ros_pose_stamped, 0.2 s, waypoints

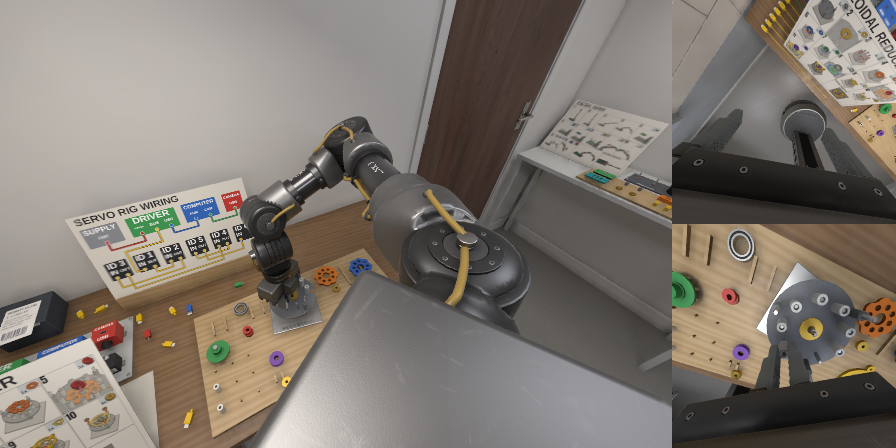R 411 -347 118, 0 0 -100, 7 -100 0, 12. L 522 359 445, 0 0 -100, 0 -100 0, 110. Base. Head -60 42. Camera 92 -73 754, 37 -64 -67, -87 -50 0
right_pose: {position: {x: 0.4112, y: -0.3474, z: 0.1177}, orientation: {x: 0.999, y: 0.033, z: 0.000, w: 0.001}}
right_gripper: {position: 0.0120}
left_pose: {position: {x: 0.5215, y: 0.3592, z: 0.4448}, orientation: {x: 1.000, y: 0.000, z: 0.000, w: 0.000}}
left_gripper: {position: 0.1100}
base: {forward: 0.0000, left: 0.0000, turn_left: 0.000}
head: {pan: -1.047, tilt: 0.732}

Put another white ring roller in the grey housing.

right_pose: {position: {x: 0.4114, y: -0.3474, z: 0.1125}, orientation: {x: 0.999, y: 0.033, z: 0.001, w: 0.000}}
right_gripper: {position: 0.0081}
left_pose: {position: {x: 0.5214, y: 0.3595, z: 0.4449}, orientation: {x: 1.000, y: 0.000, z: 0.000, w: 0.000}}
